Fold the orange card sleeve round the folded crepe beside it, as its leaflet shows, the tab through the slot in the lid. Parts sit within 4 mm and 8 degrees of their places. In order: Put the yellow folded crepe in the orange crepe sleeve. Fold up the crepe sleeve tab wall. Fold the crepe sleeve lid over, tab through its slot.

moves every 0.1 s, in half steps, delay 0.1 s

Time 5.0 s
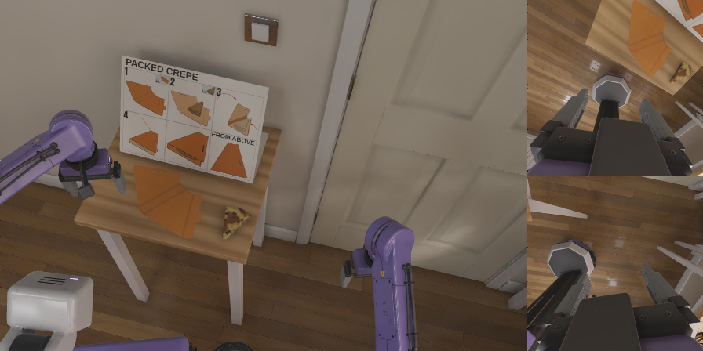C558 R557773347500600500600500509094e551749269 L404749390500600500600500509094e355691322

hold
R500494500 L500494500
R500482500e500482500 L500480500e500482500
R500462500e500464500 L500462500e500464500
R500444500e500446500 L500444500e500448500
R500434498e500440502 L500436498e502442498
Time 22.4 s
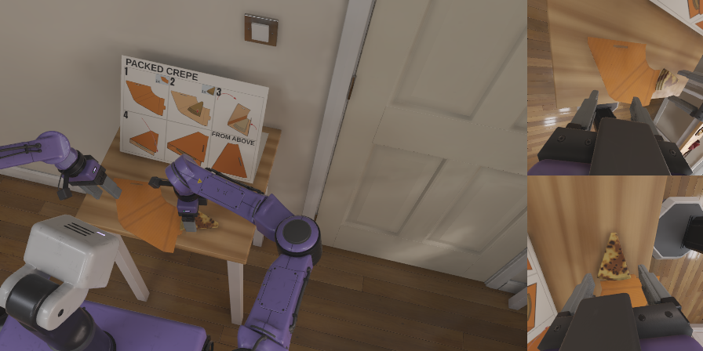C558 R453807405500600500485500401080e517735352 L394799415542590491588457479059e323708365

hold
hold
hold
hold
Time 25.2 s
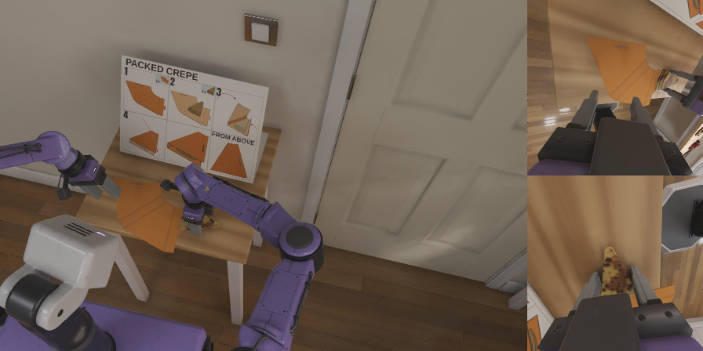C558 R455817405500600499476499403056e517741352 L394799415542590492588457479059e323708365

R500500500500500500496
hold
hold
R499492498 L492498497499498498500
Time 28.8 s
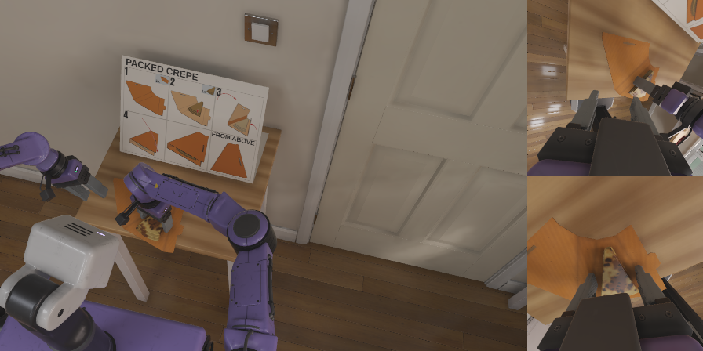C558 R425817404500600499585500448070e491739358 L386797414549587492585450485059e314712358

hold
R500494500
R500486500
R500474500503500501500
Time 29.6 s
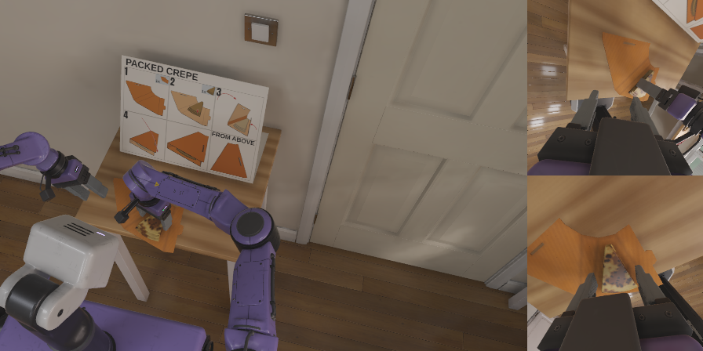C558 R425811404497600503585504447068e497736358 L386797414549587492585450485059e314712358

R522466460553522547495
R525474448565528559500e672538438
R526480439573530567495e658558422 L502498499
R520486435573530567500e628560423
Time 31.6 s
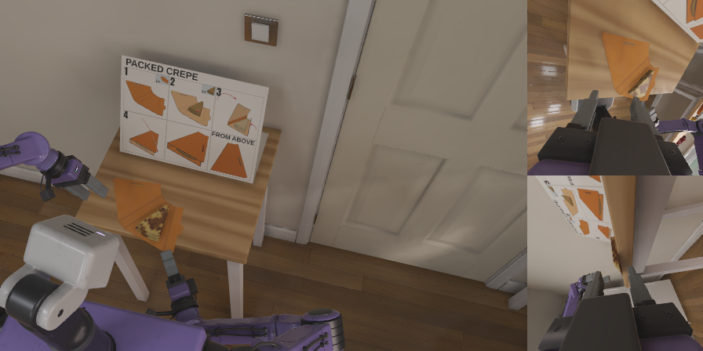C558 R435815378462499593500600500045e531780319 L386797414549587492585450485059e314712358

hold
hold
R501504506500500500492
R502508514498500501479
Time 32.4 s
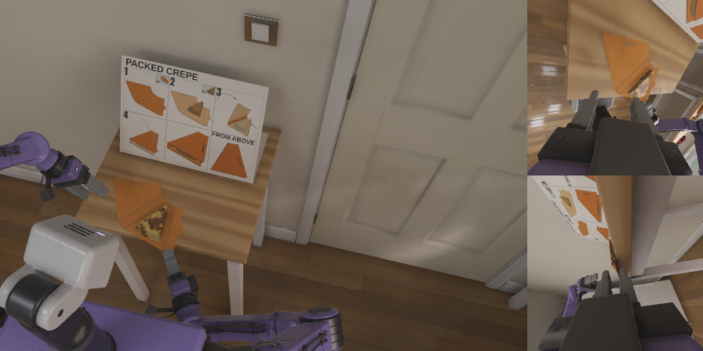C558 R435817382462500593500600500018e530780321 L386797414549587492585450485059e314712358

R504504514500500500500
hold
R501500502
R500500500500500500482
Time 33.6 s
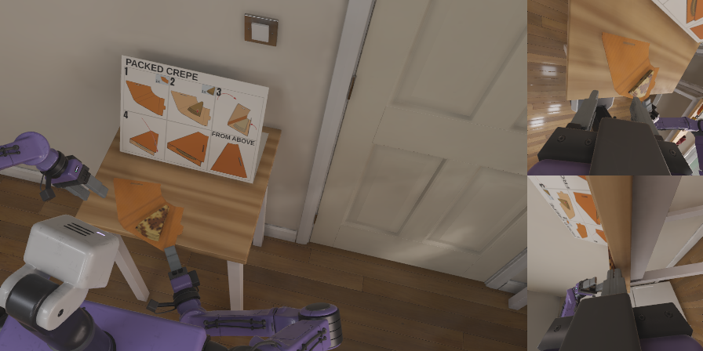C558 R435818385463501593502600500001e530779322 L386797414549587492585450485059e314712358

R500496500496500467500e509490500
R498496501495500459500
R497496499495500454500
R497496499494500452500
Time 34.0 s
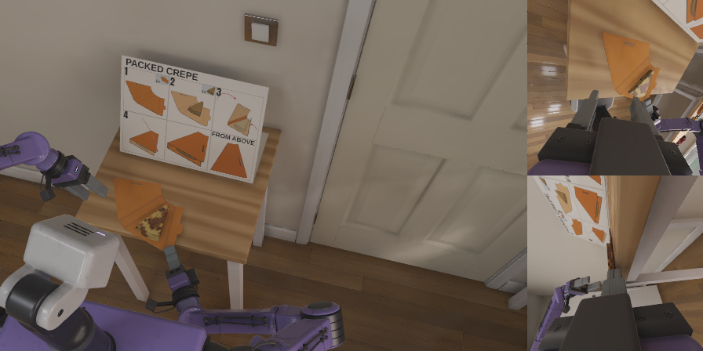C558 R435817385464510593520598497001e531777323 L386797414549587492585450485059e314712358

R498496501494500450500
R498496501494500450500
R498496501494498450500
R498496501494500450500e488490523
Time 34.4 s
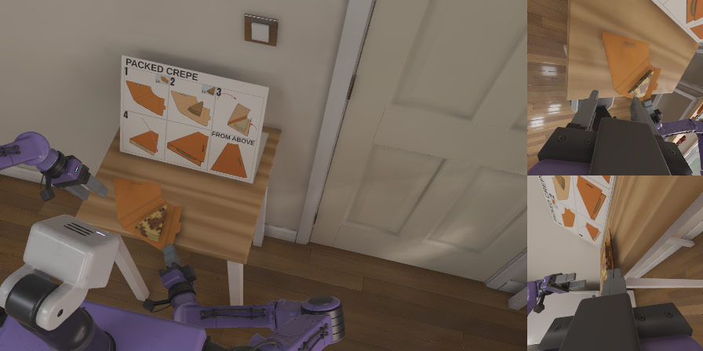C558 R435816385469523592546588493001e531775326 L386797414549587492585450485059e314712358

R496496500494500450500
R496498500494500450500
R496498500494500452500
R496498500493500453500
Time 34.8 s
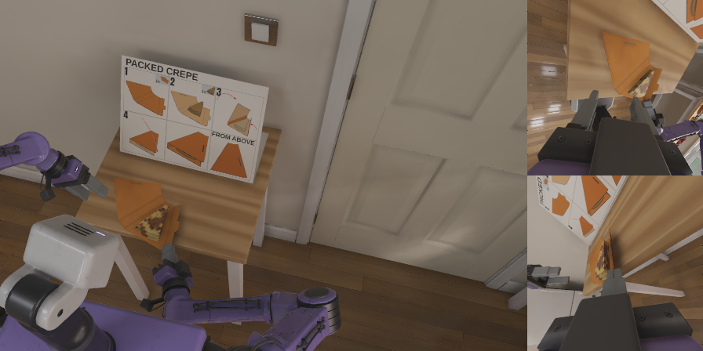C558 R434816385477534591569572490001e527773331 L386797414549587492585450485059e314712358

R496498500492500451500
R494498501492500451500e461490536
R494500501494498450500
R494500501494498450500
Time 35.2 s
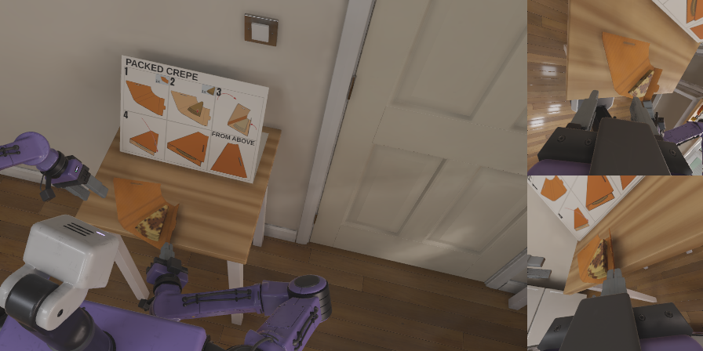C558 R434815385488543589586550488001e521771337 L386797414549587492585450485059e314712358

R494500501492500451500
R494500501492500451500
R494502502492500451500e442478538
R494502502493500455500 L501502506500496496500
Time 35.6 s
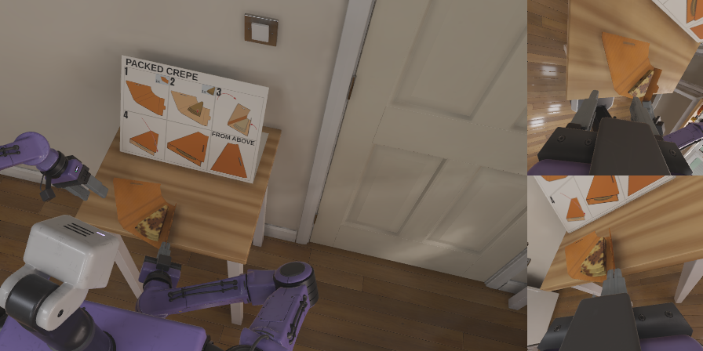C558 R433815385500548588596524487001e513768344 L386797414549587492585450485059e314712358

R497500503494500461500 L505506515500492491497
R499500507494500472500 L506512530501486482500
R503498512496500482500 L510518544500482476500
R509498520 L512522558501474467497
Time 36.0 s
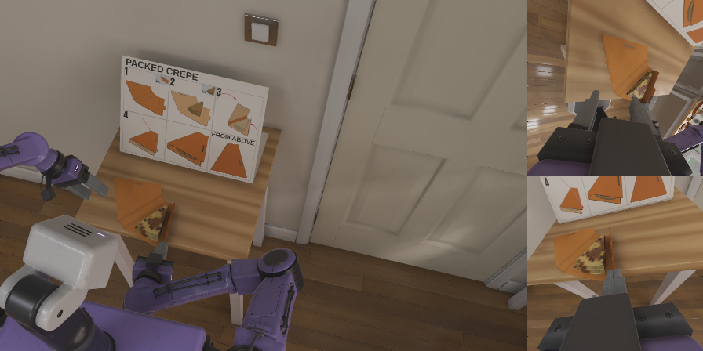C558 R432814385511550586599503486001e506764349 L387798416555584494583445489056e314715359

R513498525498500496500 L513526566503470462500
R517498530e523502492 L512528573503466457496
R518498531e524506490 L513526575505466456500
R519498533 L512526573504466459497
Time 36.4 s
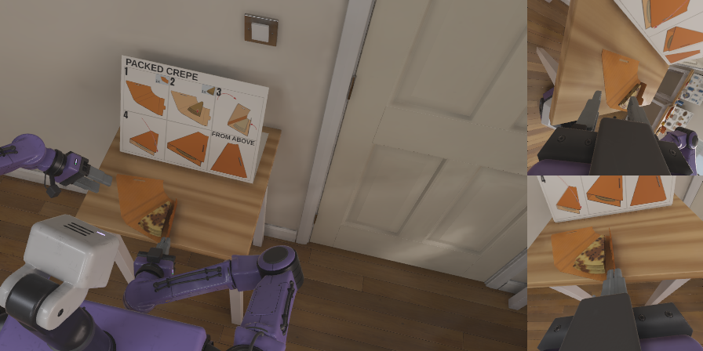C558 R434814389512550586599500486001e509764348 L390802427571570504570429501049e314724361

R519498533502500499500 L512526569503468462500
R516498528506500498500 L515526559503474468500
R511498521511500495500 L518526547503480477500
R507498512514500492500 L523524532503486486500
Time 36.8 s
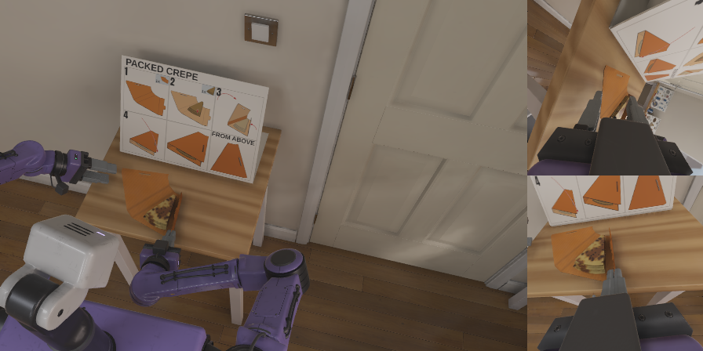C558 R437814394512549586599499486001e511764347 L392806438582554517553416511046e316733364

R503496507518500490500 L524520520
R501496502519500489500 L521514508500496496497
R500496500519500489500 L515510504501498497497
R499498498518500490500
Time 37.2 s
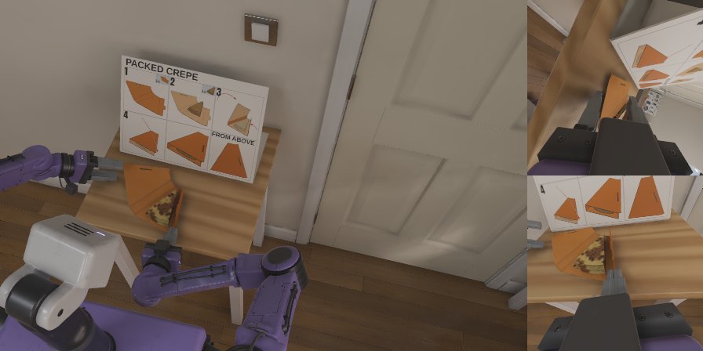C558 R438814396515540591599495486001e508763349 L396810441584550521549414513043e319736366

R499498498512500493500
hold
R499500498504500498500
hold
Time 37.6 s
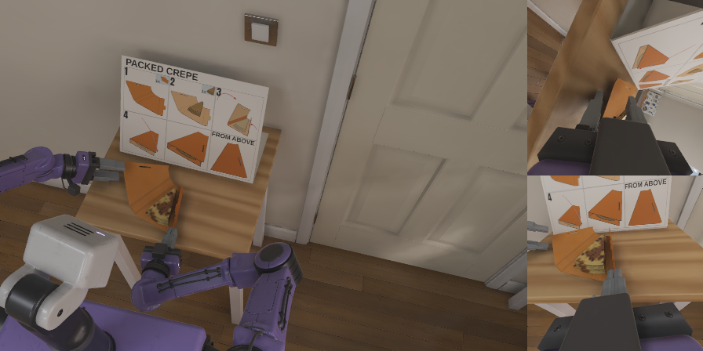C558 R438813396516533593599492486001e506762350 L396810441584550522548413513043e319737366

L500500500
hold
hold
L508500503
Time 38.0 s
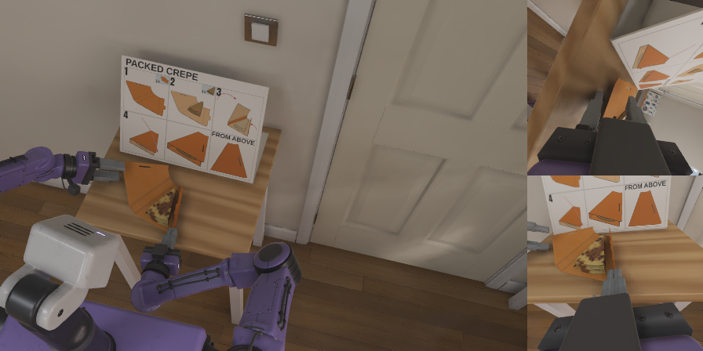C558 R437813395516532593599492486001e505762350 L396810441584550522548413513043e319737366

L513500505501500502500
L523500507
L528502510
R503500501496500502500 L527502508
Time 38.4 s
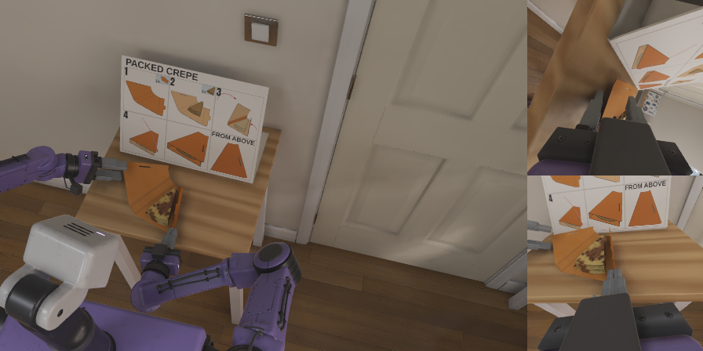C558 R437813395516532593599492486001e505762350 L399810442584550522548413512043e321737368

R503502501493500503500 L525500507
R503502501485500506500e522508490
R501502502482500510500
R501502502479500511500
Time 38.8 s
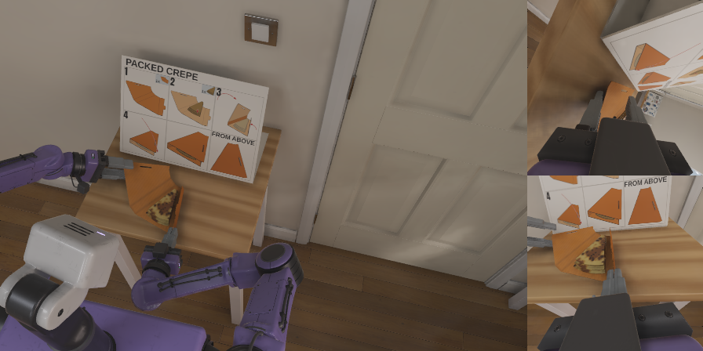C558 R438814396515537591599494486001e508763349 L402810443584550522549413512043e322737369

R502502504479500511500
R502502504482500510500
R501502502486500508500
R501504502
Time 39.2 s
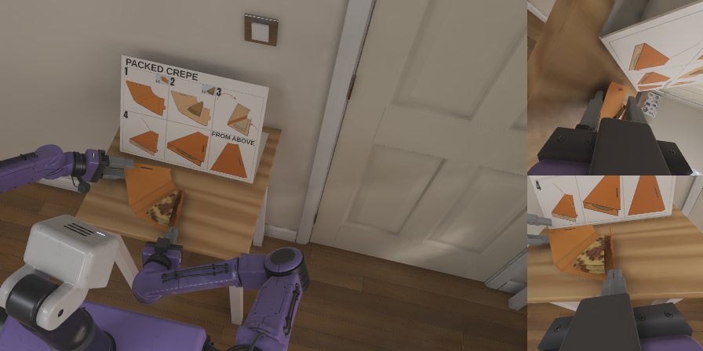C558 R438814396513548587599499486001e512764347 L402810443584550522549413512043e322737369

R500506500495500504510
R502506499498500501506
R500506500
hold
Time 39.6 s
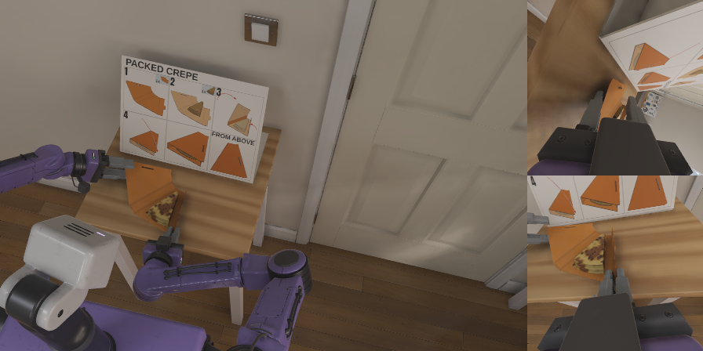C558 R438815396512551585599501486004e512764347 L402810443584550522549413512043e322737369

hold
hold
hold
hold
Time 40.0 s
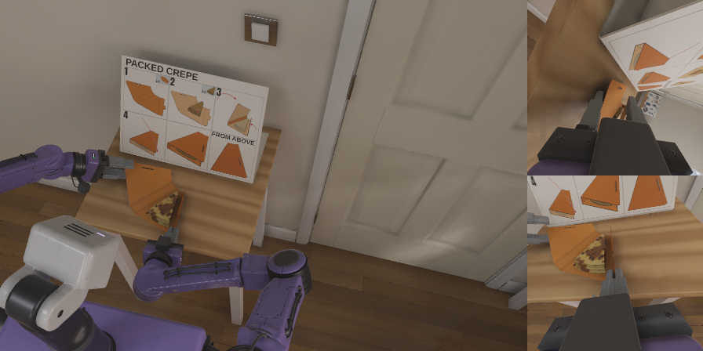C558 R438815396512550586599500486004e512764347 L402810443584550522549413512043e322737369

R502506499500500500495 L502496499503502501500
L505490496507502501496
L509480490517504504500
R502506499497500499500 L513472479528506505492
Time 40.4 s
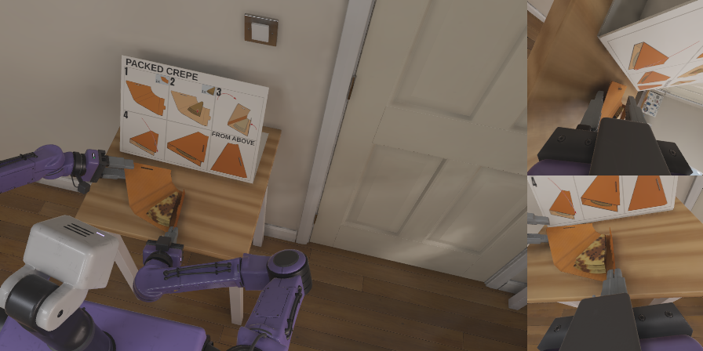C558 R438815396512550586599501486001e512764347 L403809443584550522549413510039e321736369

L518468466544510507500
L520468456555516507490
L523476447560524509500
L521484443563530510491
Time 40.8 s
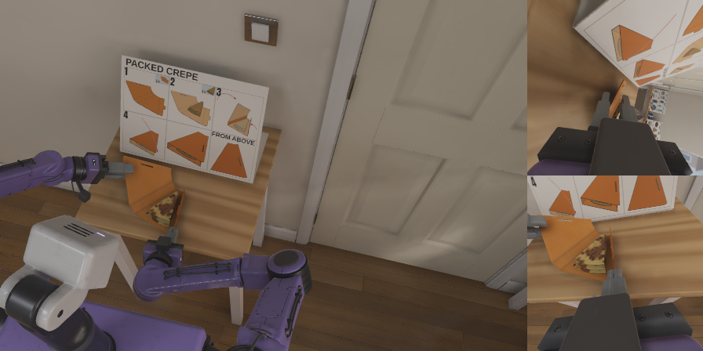C558 R438815396512550586599501486001e512764347 L405804437584546529552416485021e315737363

L521496443561534510500
L520504446557534510497
L516506456545530509500
L512506467532522508500
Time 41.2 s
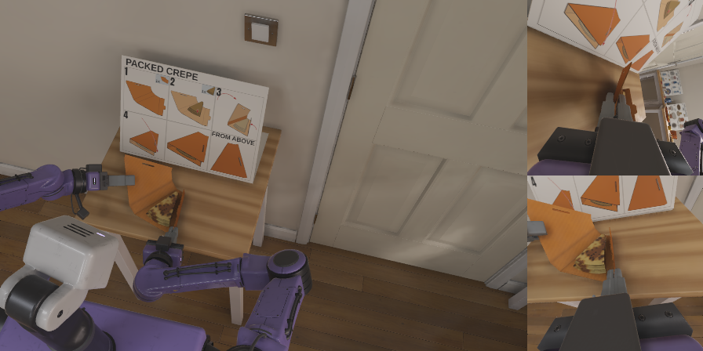C558 R438815396512550586599501486001e512764347 L408804428587541529550430449009e311741358

L507504482517514504500
hold
hold
hold
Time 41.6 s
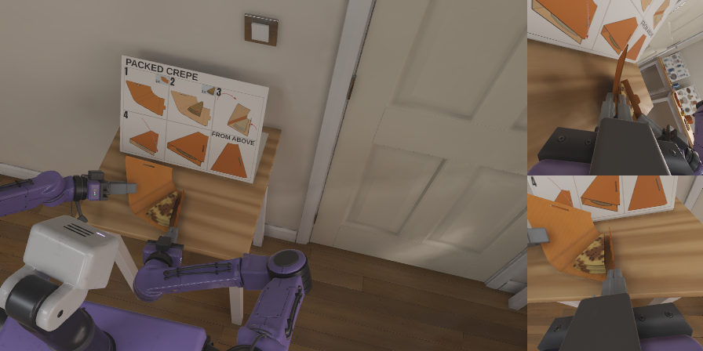C558 R438815396512550586599501486001e512764347 L409804424588540526547437438009e311742357

L499502503500500500492
L497504503503500501500
L500502500510500509500
L503500497521500517500
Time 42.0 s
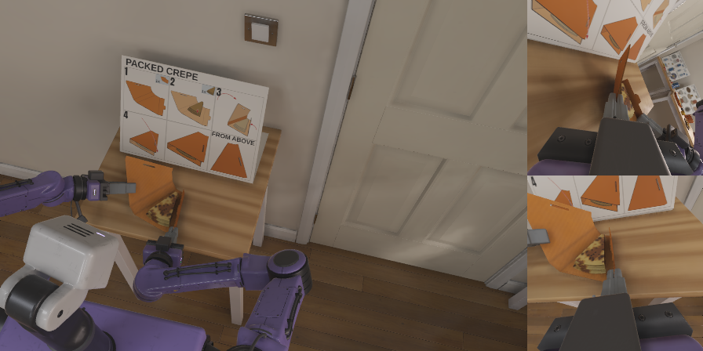C558 R438815396512550586599501486001e512764347 L409805425588540526547438437000e311742357

L509496490537500530500
L511496486550500539500
L516496482557502545500
L518498481562502547500
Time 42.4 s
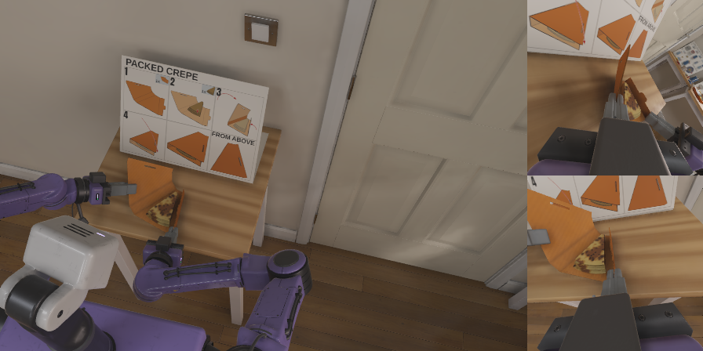C558 R438815396512550586599500486001e512764347 L410804423581547536556461427000e310736356

L519500479564506546500
L517502479563508545500
R501506502 L515502480555510535500
L513504484542510527500
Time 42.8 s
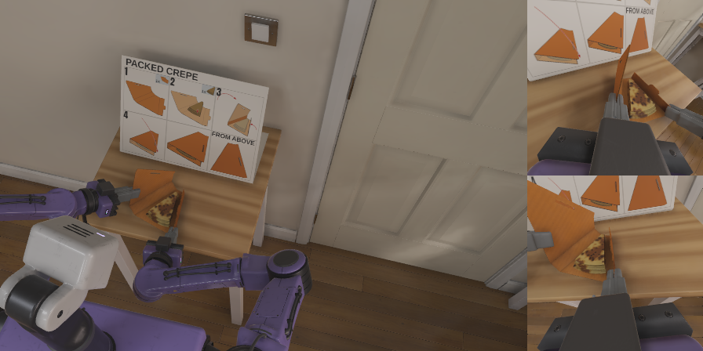C558 R438815396512550586599500486001e512764347 L413804420568550553559505419000e315726362

L509502490526508515500
hold
hold
hold
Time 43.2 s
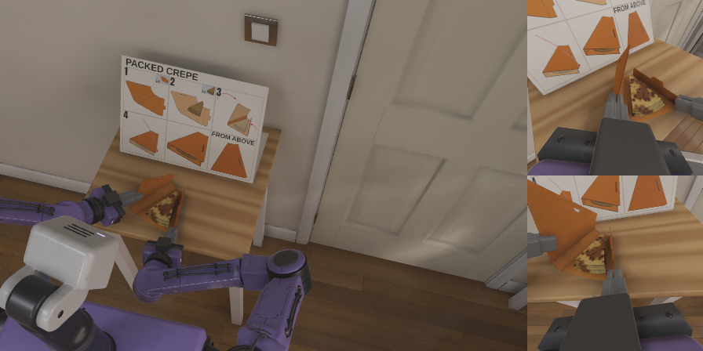C558 R438815396512550586599501486001e512764347 L414804419564549559556523420001e317724364

hold
L505502496505510502500
L506502493511516506500
L510504487519526514500
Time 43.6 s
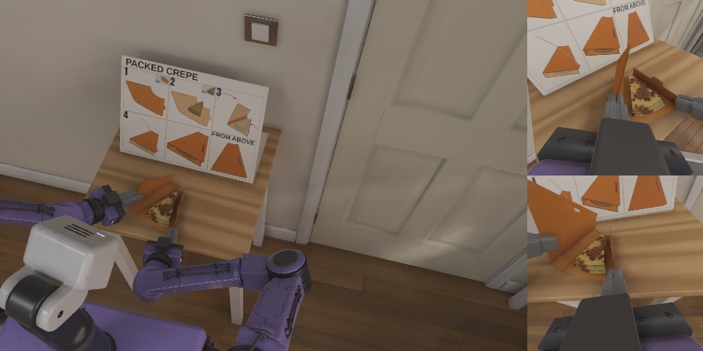C558 R438815396512550586599501486001e512764347 L414804419565549559555524420001e317724365

L512506482526536519500
L514508477530544524507
L515510474532552528500
L514512472528556529507
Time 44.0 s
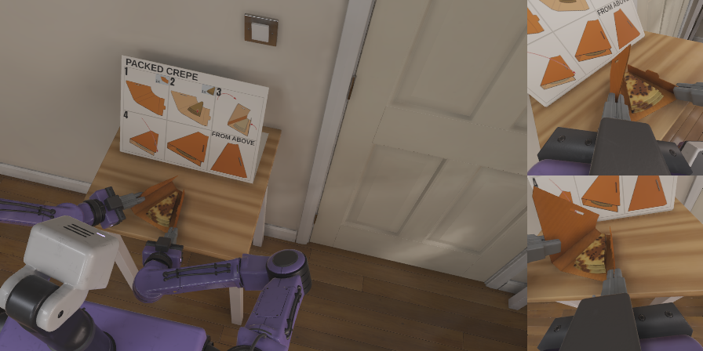C558 R438815396512550586599501486001e512764347 L416805416569548555538541417005e318724365

L511512471524556531507
L512512468519556533507
L515510465516552537507
L519510463513546540507
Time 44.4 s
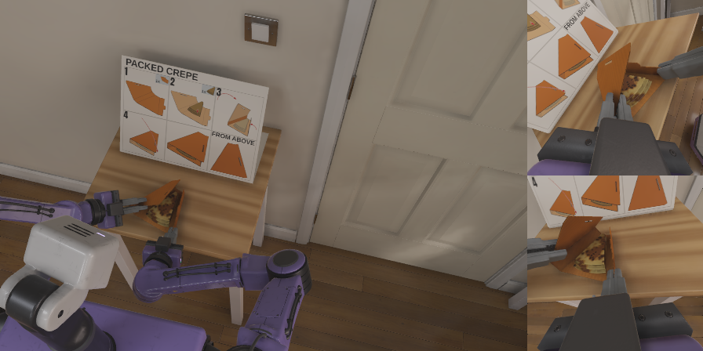C558 R438815396512550586599501486001e512764347 L418806412574553541504557418011e320721366

L520510465512534538500
L516510471510524533507
L511510480509514525500
L506508489505508515507
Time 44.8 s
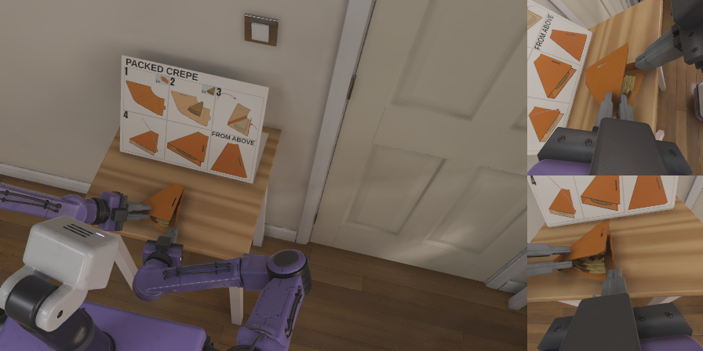C558 R438815396511551585599501486001e512764347 L420807407569564533478562425014e333707371

hold
hold
hold
hold
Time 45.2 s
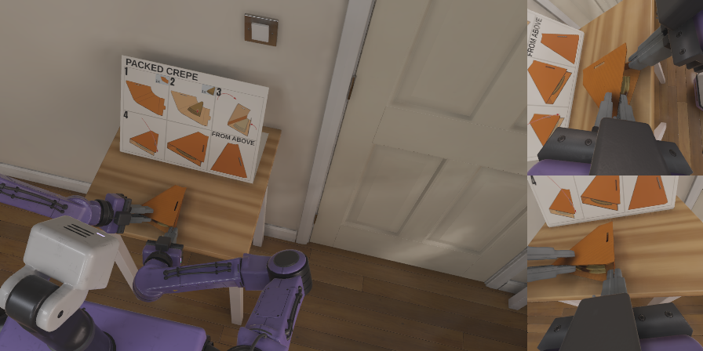C558 R438815396511551585599501486001e512764347 L421808406567566533474563427014e336705372

hold
hold
L500504500502500504500
L500506500505500507500
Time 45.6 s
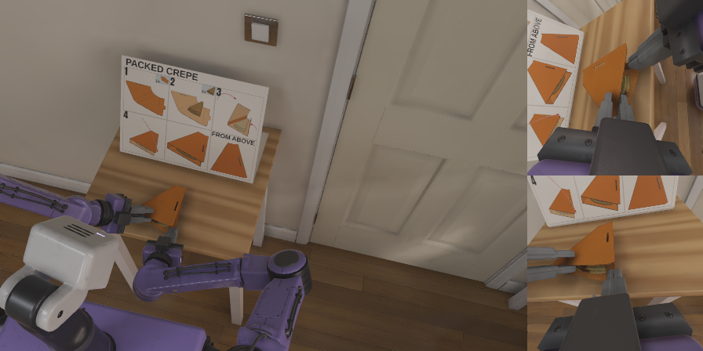C558 R438815396511551585599501486001e512764347 L421808406567566533474563427014e336704372

L500508500509500511500
L500510500513500514500
L500510500515500515500
L498510501515500515500
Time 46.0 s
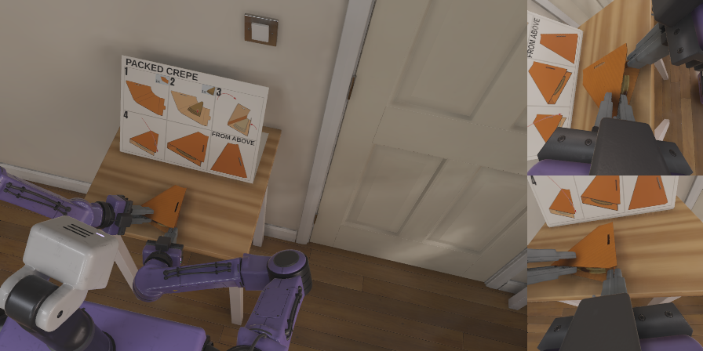C558 R438815396511551585599501486001e512764347 L421809405564568537471566431014e345700374

L498510501515500515500
L498510501515502513500
L500510500512500512500
L500508500508500509500
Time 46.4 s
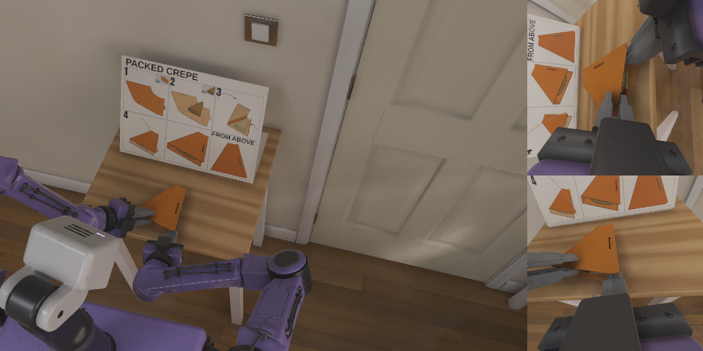C558 R438815396511551585599501486001e512764347 L421810406559568544466570437014e356696375

L500506500505500507500
hold
hold
hold
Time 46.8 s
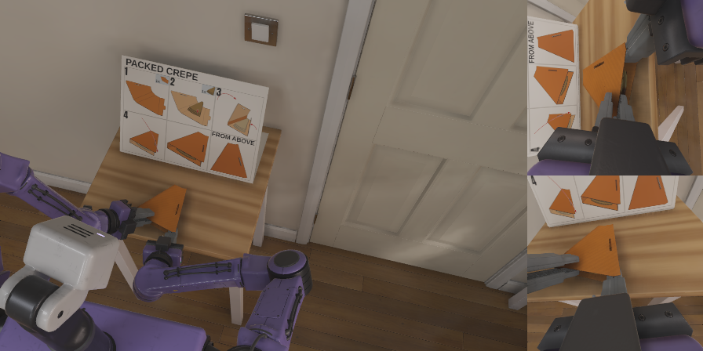C558 R438815396511551585599501487001e512764347 L421811406557568547464572440014e359696375

hold
R503502503 L499506498499500503510
R503500503500500500510 L499508498499500503505
R503498501
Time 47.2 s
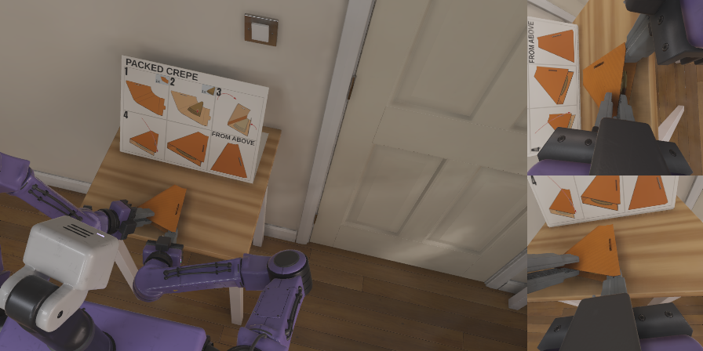C558 R438815396511551585599501486001e512764347 L421811405556568547463571440024e360696375

R503496497
R499496492
R498496486 L500504500
R495494474e494498502 L500504500501500502500
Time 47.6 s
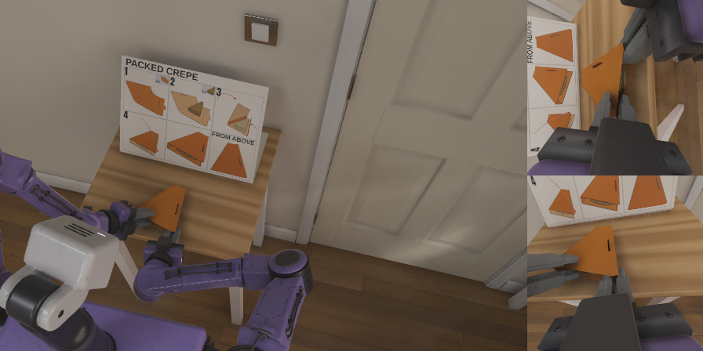C558 R438814395511551585599501487011e513763347 L421811405556568547463571441019e360695375

R496490460502500499523e493498503 L500506500504500505500
R494484446e488492507 L500506500508500508500
R492480436500500500540e483486512 L500508500510500509500
R493480440500502500526e482484514 L501508502510500509500
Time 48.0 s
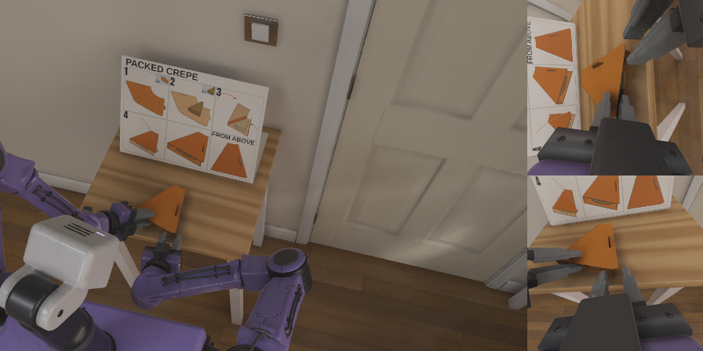C558 R437812389511551586599501487048e511762348 L420812405554568549461572443019e364695375

R493482449e482484514 L501508502510500509500
R497490469
R498494486499500498500
hold
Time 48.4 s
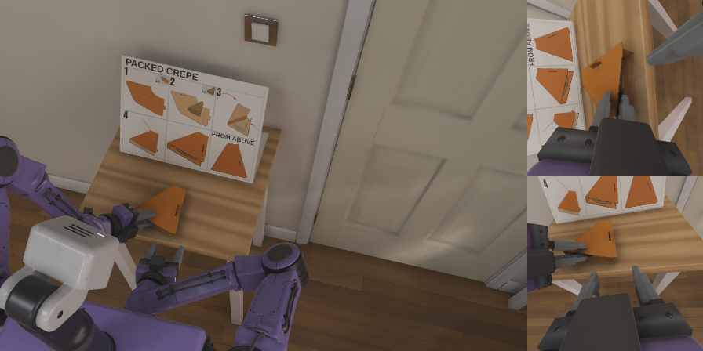C558 R436810381512551586599501486060e509760350 L420812405551567553458574447020e369695375

hold
hold
L500502500
L499498498
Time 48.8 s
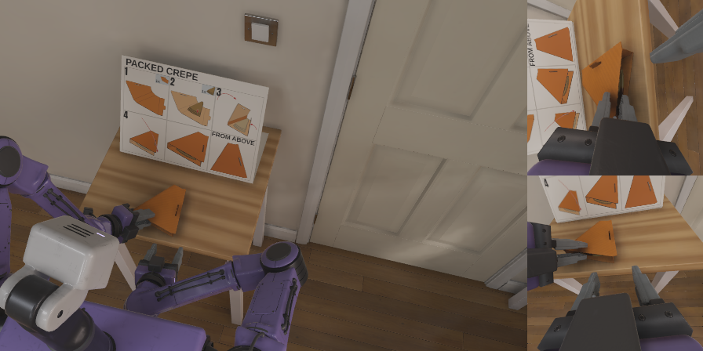C558 R436809380512551585599500486060e509760350 L420812405551567554458574447020e369695375

L495490493
L488478488498500501509
L478462485
L470450491500500500529
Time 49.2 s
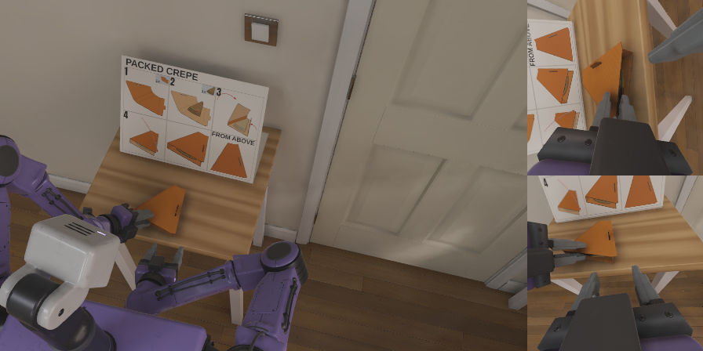C558 R436810381512551585599500486060e509760350 L419810404551568553458573447028e368691373

L460440504e438452457
L457436517500502500510
L458440523
L466452521
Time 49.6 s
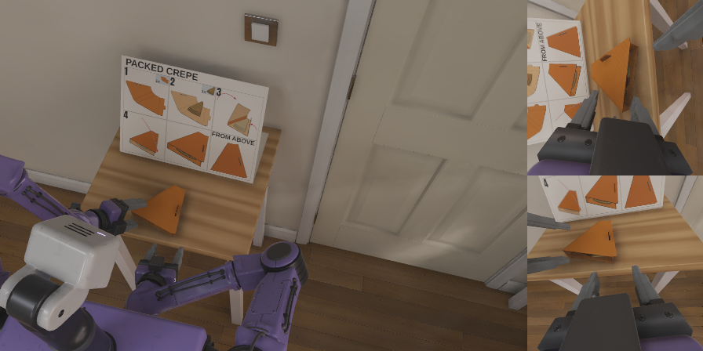C558 R436810380512551585599500486060e509760350 L413801405551568553458573447060e357683365

L480470515
hold
hold
hold
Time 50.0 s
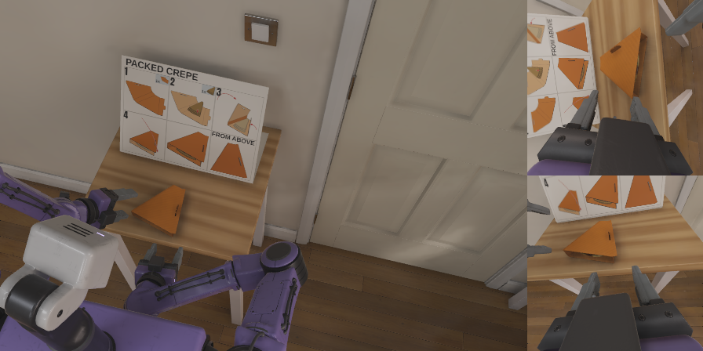C558 R436810380512551585599500486060e509760350 L410796407551568552457573447060e353681362

hold
hold
hold
hold
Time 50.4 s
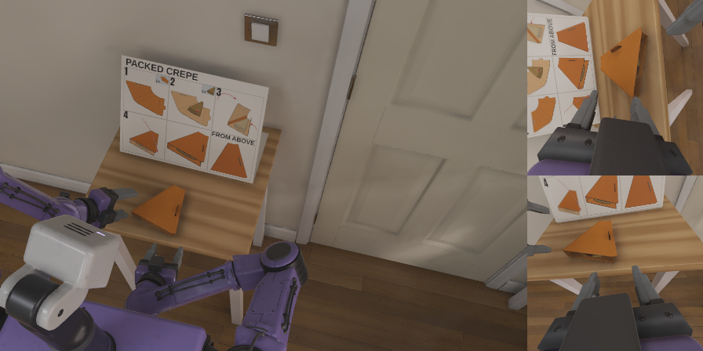C558 R436810380512551585599500486060e509760350 L410796407551568553457573447060e353681362

hold
hold
hold
hold
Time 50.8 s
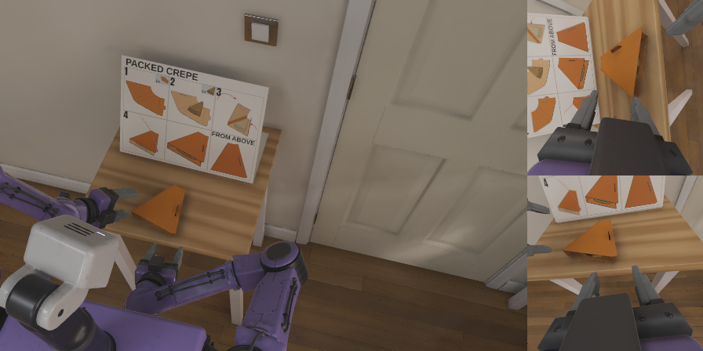C558 R436810380512551585599500486060e509760350 L410796407551568553457573447060e353681362

hold
hold
hold
hold
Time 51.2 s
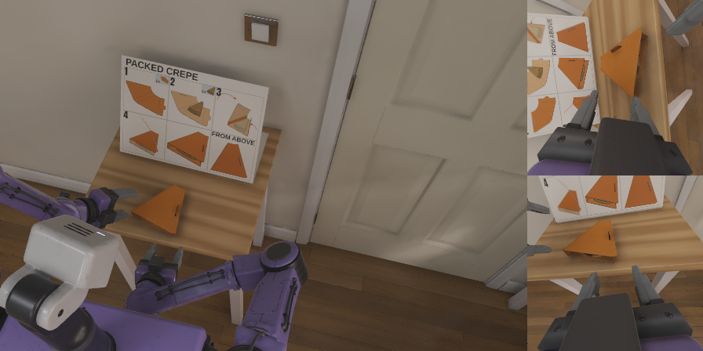C558 R436810380512551585599500486060e509760350 L410796407551568553457573447060e353681362

hold
hold
hold
hold
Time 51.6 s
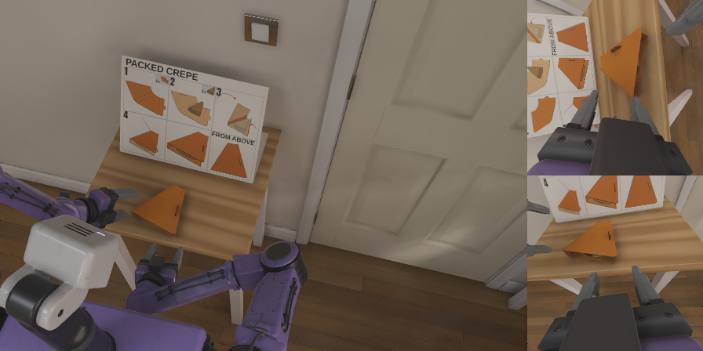C558 R436810380512551585599500486060e509760350 L410796407551568553457573447060e353681362

done
